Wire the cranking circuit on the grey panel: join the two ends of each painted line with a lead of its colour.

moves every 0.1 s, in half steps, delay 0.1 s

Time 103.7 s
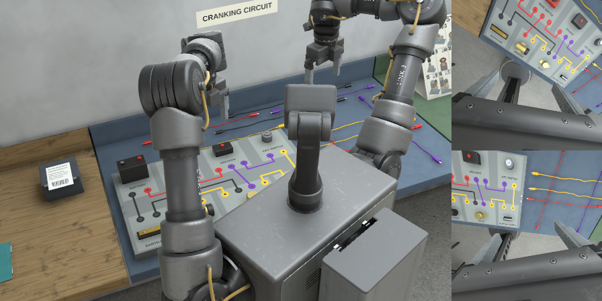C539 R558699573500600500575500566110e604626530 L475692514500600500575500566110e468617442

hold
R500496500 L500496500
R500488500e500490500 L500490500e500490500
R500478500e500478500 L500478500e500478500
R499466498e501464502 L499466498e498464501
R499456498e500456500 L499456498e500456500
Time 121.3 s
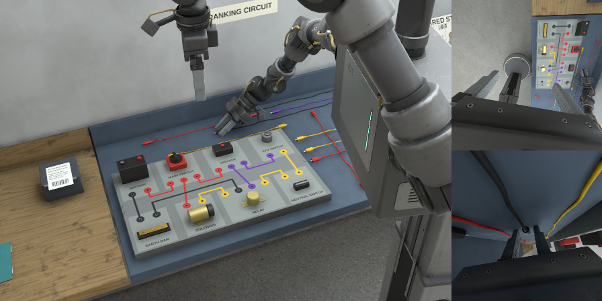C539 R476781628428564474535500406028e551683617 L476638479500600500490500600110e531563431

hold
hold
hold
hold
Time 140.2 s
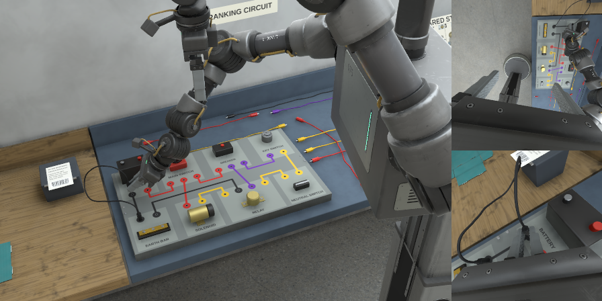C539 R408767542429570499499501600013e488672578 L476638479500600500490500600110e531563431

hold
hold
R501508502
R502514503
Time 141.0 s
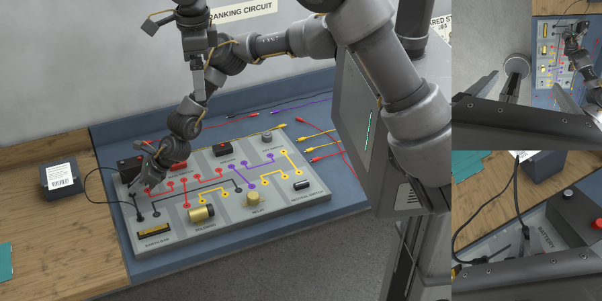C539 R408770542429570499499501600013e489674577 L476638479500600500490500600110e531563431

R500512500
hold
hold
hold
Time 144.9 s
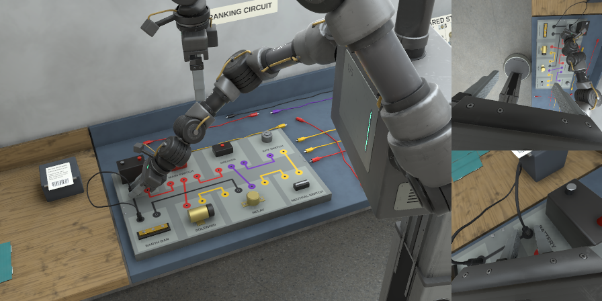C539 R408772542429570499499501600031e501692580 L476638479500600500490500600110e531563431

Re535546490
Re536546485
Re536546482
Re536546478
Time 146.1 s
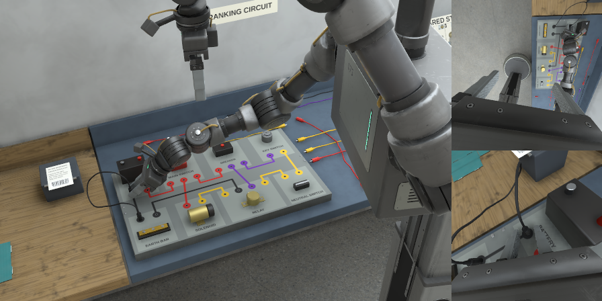C539 R408772542429570499499501600031e520717566 L476638479500600500490500600110e531563431

Re519530440
Re517526437
Re513522435
R503496501e513520438
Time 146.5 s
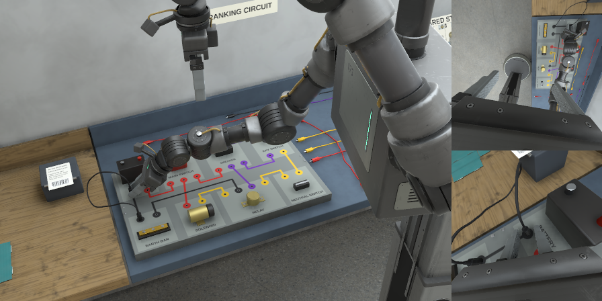C539 R408772542428570499499501600031e524724551 L476638479500600500490500600110e531563431

R515482504e523518462
R531462510
R558442528501500502500
R577428549507498503500
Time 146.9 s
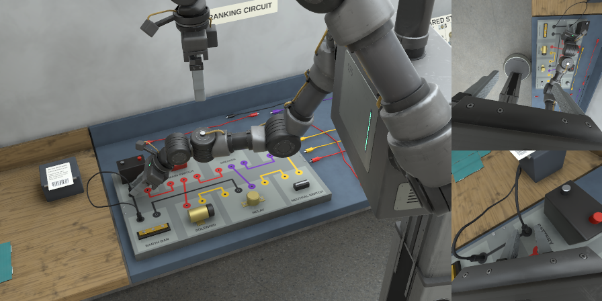C539 R412767543428570499499501600031e531727548 L476638479500600500490500600110e531563431

R590432574525492507500
R589444587543486509500
R583462591562484506500
R573474588572488501500
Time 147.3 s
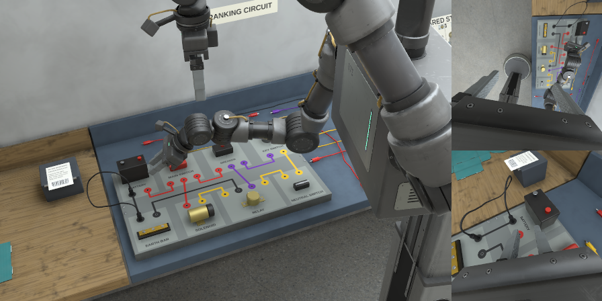C539 R429755557425566508494482598031e548729562 L476638479500600500490500600110e531563431

R565484584577492498500e542462610
R559490578574496495500e519466580
R557496579575502492500e495474549
R559498581575506489500e484486519
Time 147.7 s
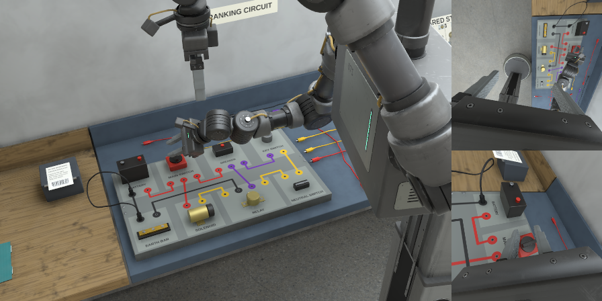C539 R441752573425557534488439578031e554723579 L476638480500600500490500600110e531563431

R563500588576512484500e485506486
R563500590570518478500e496526449
R565504591560524471500e505538426
R565506591549528466500e505538416
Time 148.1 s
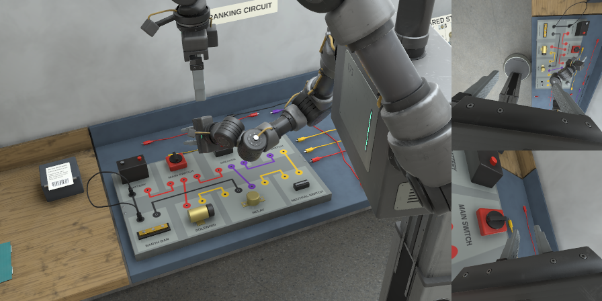C539 R451752587432544559485413547031e553724577 L476638479500600500490500600110e531563431

R563506583535530463500e497532419
R558506574521528461500e486524427
R552506564510526462500e472516439
R545506559503524462500e464510445
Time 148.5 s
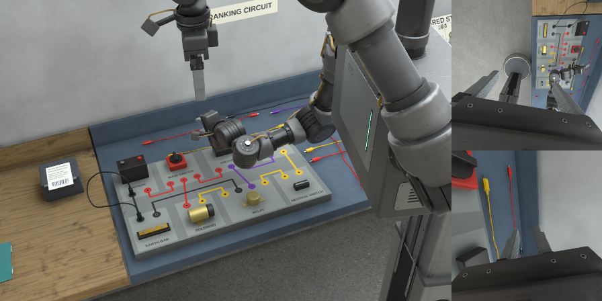C539 R464753605457541580467410529031e552730561 L476638479500600500490500600110e531563431

R541506552498522462500e456508443
R539506549494520463500e446504436
R540508548488520462500e435500431
R540506548484520460500e419488432
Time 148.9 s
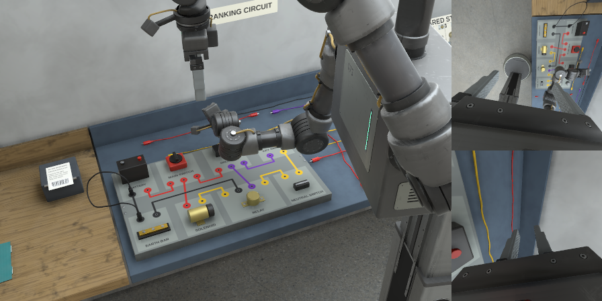C539 R472754614477549584453419534031e546731553 L476638480500600500490500600110e531563431

R545508551481520455500e397474440
R549512556477518450500e380458454
R555516562470518443500e366440479
R560520565466518441500e361422514
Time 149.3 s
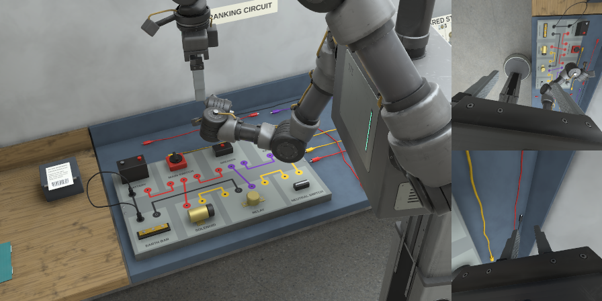C539 R480755624503561579437440549031e529727542 L476638479500600500490500600110e531563431

R565526569465518439500e377414554
R568534574467516442500e405410595
R567536568473514453500e441422609
R560538558482512464500
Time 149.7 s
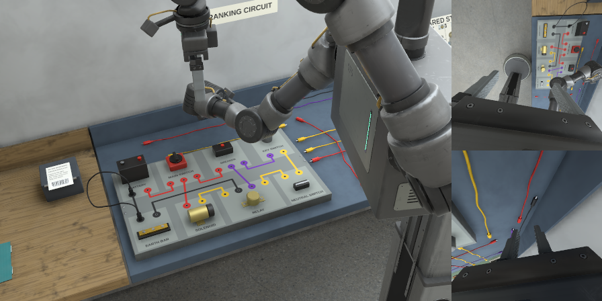C539 R493760637537569562428479566031e507713550 L476638479500600500490500600110e531563431

R553542548490510475500
R541542535496506483500
R528540522
R516532509
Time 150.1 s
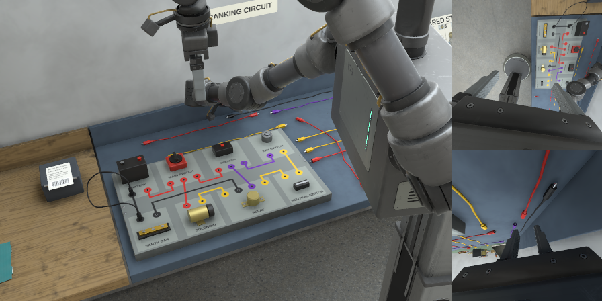C539 R504769648555564553431500572031e503699573 L476638480500600500490500600110e531563431

R508518504
R500508500
R500502500500502500500
hold
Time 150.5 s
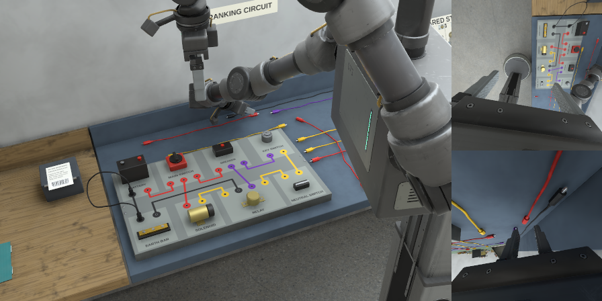C539 R505772649555564553431500572031e503698575 L476638479500600500490500600110e531563431

hold
hold
R506508505500498500500
R515518511
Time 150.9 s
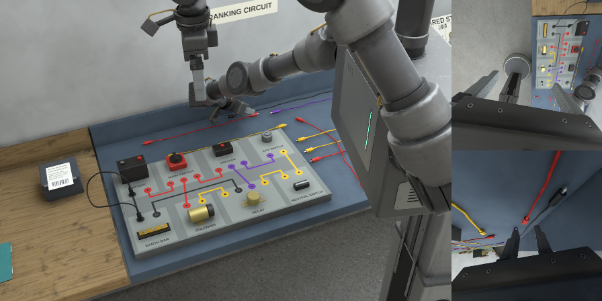C539 R505773649556564552431500573031e503696578 L476638480500600500490500600110e531563431

R520526518500496500500
R517528517e517492532
R513528515500498500500e518500522
R514526513e516502516
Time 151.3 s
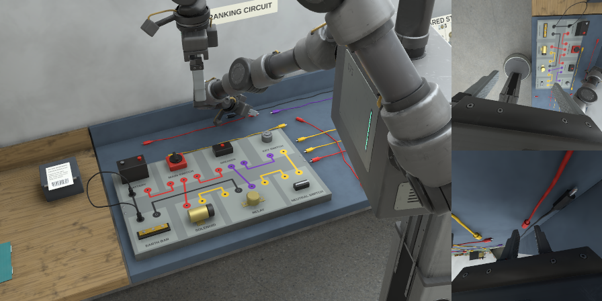C539 R508777652554565554429500571031e506695583 L476638480500600500490500600110e531563431

R513520505e513506508
Re508502504
hold
R500500500501500502469
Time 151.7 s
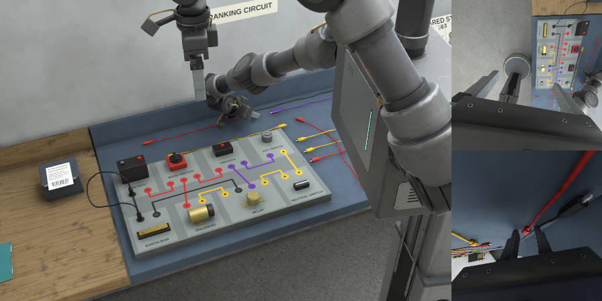C539 R510781653555564554430500571031e508695584 L476638480500600500490500600110e531563431

R500500500
R500500500500500500500
hold
hold
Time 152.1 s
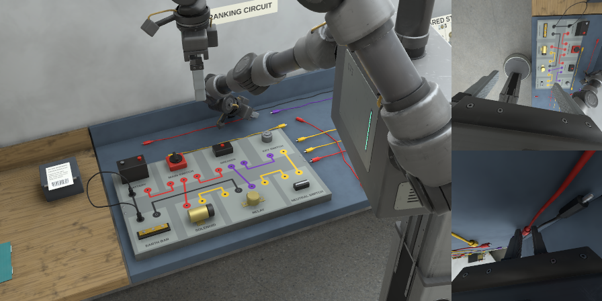C539 R510781653554564554430500571014e508695584 L476638479500600500490500600110e531563431

hold
hold
hold
R500492500
R500486500
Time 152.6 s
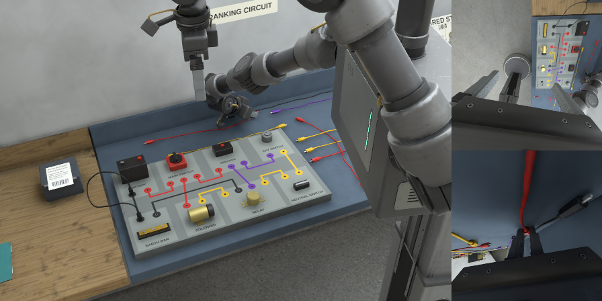C539 R510780654554564554430500571012e508695584 L476638479500600500490500600110e531563431

R498480501500498500500
R504476499500500500500e494516480
R506470498e501546453
R507466493e509556443
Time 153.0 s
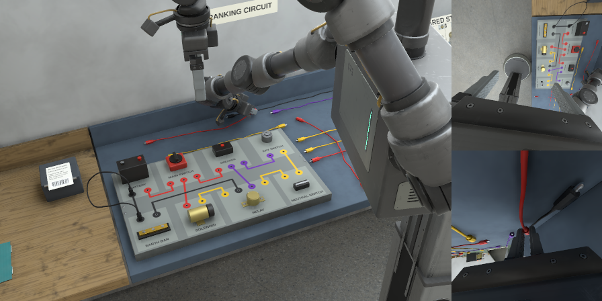C539 R511776654554564554429500571012e507698580 L476638480500600500490500600110e531563431

R497474492e508540458
hold
hold
hold
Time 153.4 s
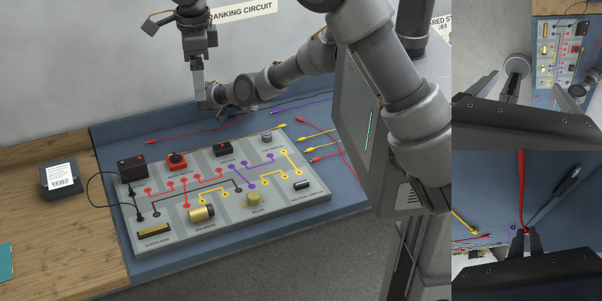C539 R510773653554564554430500571012e508703575 L476638479500600500490500600110e531563431

hold
hold
R495498496 B500500498
R488498494500498500500 L501500502 B500500494
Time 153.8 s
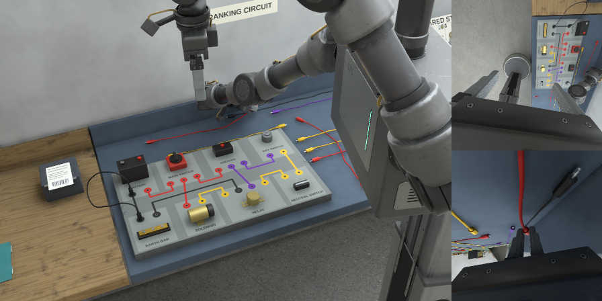C539 R510773654554564554430500571012e508703575 L476638480500600500490500600110e531563431

R485498493 L501500509500502500500 B500500489
R484500494500496500500 L503500518500504500500 B500500484
R481502494 L502500520500506500500 B500500482
R476502490500496500500 L503500515 B500500483
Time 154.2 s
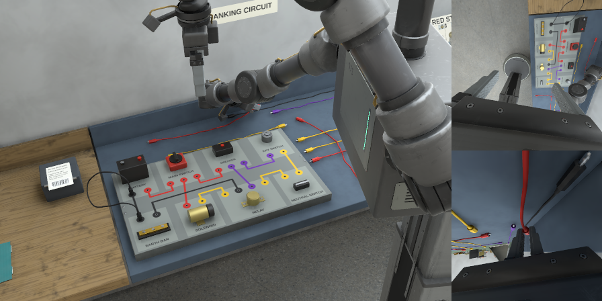C539 R514773655555564553431500572012e510702578 L476638486500600500497500600110e529564435

R472500488500496500500 B500500486
R470498484500494500500 L500500493500498500500 B500500491
R468496486 L497498482
R470498484500496500500 L497498478500496500500
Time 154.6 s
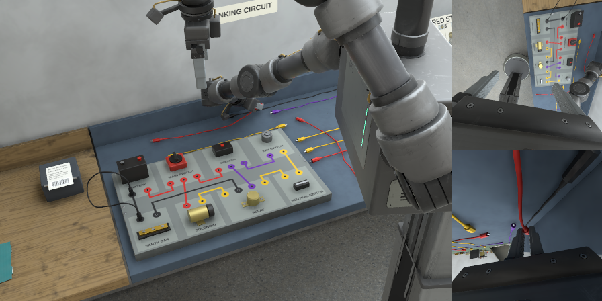C539 R515773656555564553431500573012e511699580 L477638490500600500500500600110e528564438

R475498488500496500500 L497500482500496500500
R482500491 L499500488500496500500
R491500497 L499500496
hold
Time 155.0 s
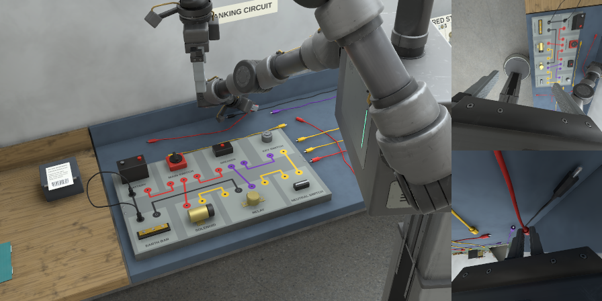C539 R510773653554564554430500571012e508696581 L477638487500600500497500600110e528563435

hold
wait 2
R499498498
B500500498
R496500498 L501500502 B500500497
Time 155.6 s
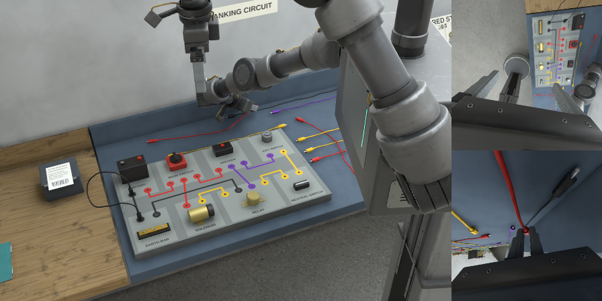C539 R510773653554564554430500571012e508695582 L477638487500600500497500600110e528563435

R496500498e501500494 L501500504 B500500496
R493500497500498500500e496504491 L502500506500502500500 B500500495
R492500496e495504489 L501500504 B500500493
R489498495e493500490 L502498503 B500500492
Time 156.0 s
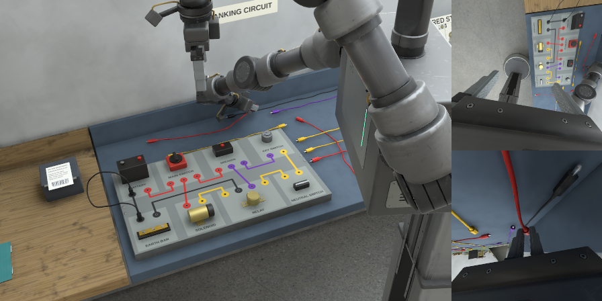C539 R511773654555564554430500571012e509695582 L477638489500600500499500600110e528563437

R487498495500498500500e492498491 L502500503 B500500492
R483498493e492494491 B500500492
R479500490500496500500e491494494 L501500502 B500500491
R479500490e491494494 L500500500500502500500 B500500491
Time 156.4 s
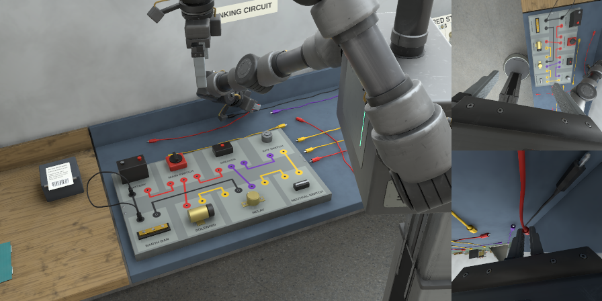C539 R513773655555564553431500572012e510694582 L478638492500600500501500600110e527564438

R479500490500496500500e491494494 B500500491
R479500490e492492496 B500500492
R476498490500496500500e492492496 B500500492
R478500489500496500500e493494497 B500500492
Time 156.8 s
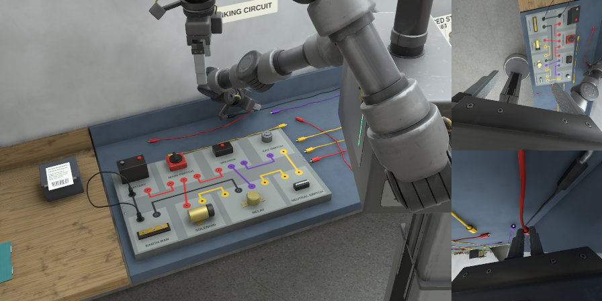C539 R513773655555564553431500572012e511693583 L478638495500600500505500600110e526564440

R479500490 B500500493
R479500490500496500500 L499498498 B500500494
R480498492 L499498496500498500500 B500500495
R483500493500496500500 B500500495
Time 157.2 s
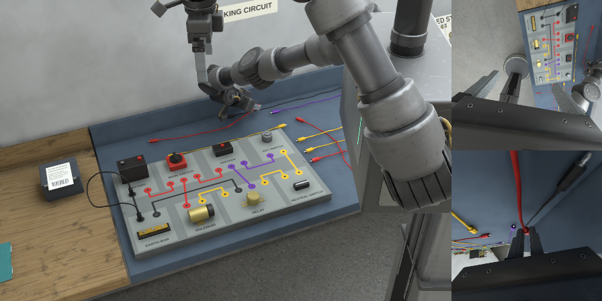C539 R512773655555564553431500572012e512691585 L479638498500600500507500600110e526564442

R487500495 L499500496
R489500495 L499500496 B500500498
R489498495 L498500494500498500500
R492498496500498500500 L500500493
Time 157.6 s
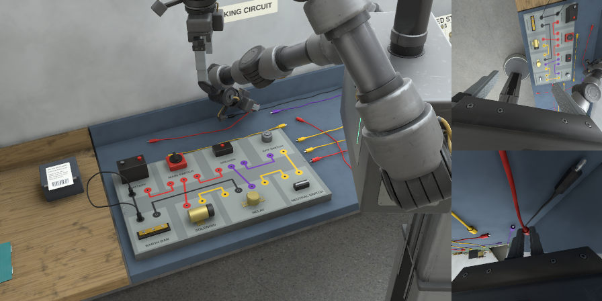C539 R512773654555564553430500572012e512691586 L479638498500600500507500600110e525564442

R492498496
R498500497 L501500497
hold
R499500498 L499500498
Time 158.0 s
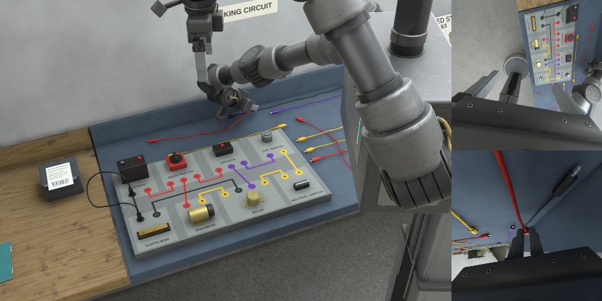C539 R510773654554564554430500571012e512690586 L479638497500600500506500600110e525563441

hold
hold
R501498502
hold
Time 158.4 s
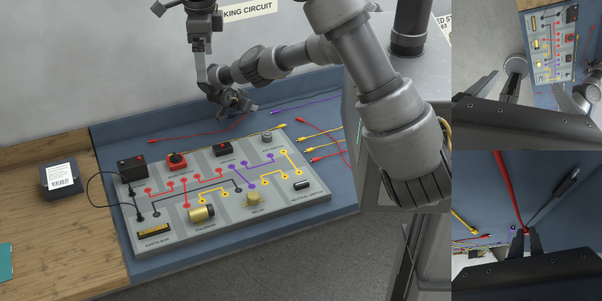C539 R510773653554564554430500571012e512690585 L478638497500600500506500600110e525563441

hold
R499500498
R496498498502498499500
R489494495503496498500
R483490493508492497500
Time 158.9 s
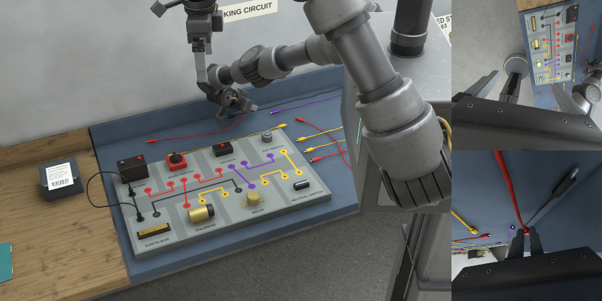C539 R510773653554564554429500571012e512690585 L478638497500600500506500600110e525563441

R472484491511486495500e487510470
R465478488517480493500e481522448
R458474485519478492500e480532426
R459474482519478492500e487540421
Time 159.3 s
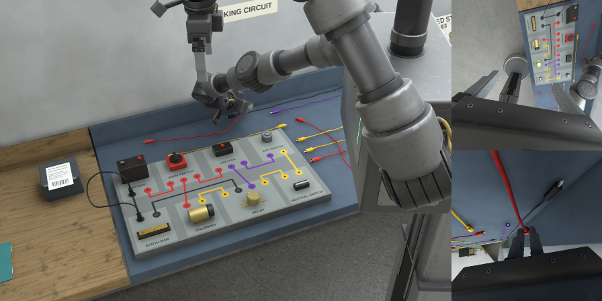C539 R503769652550556566421497562012e508694576 L478638497500600500506500600110e525563441

R457472484519478492500e494540429
R454470483522474490500e506546428
R445464480526466489500e517558415
R437458476531460488500e533570407
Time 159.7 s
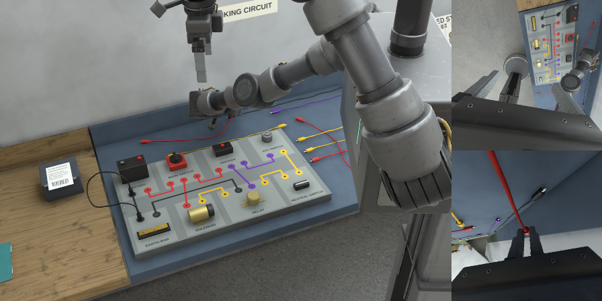C539 R496764649542546578413495550012e508699566 L478638497500600500506500600110e525563441

R438456470531456488500e551578409
R446456467531452488500e572584418
R456456468531450488500e599586439
R470458467529448492500e625588469
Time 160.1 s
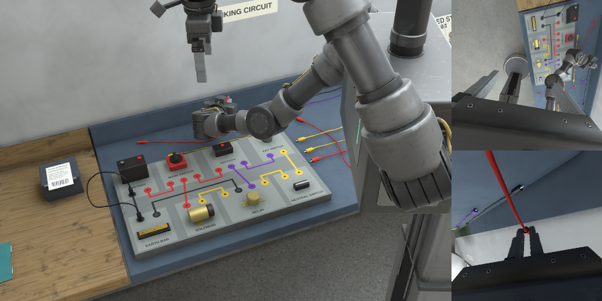C539 R483755642516524596402495517012e521717546 L478638497500600500506500600110e525563441

R486464466524448493500e652584504
R502470464520446494500e670572531
R518476463515446494500e681556547
R533478463512446496500
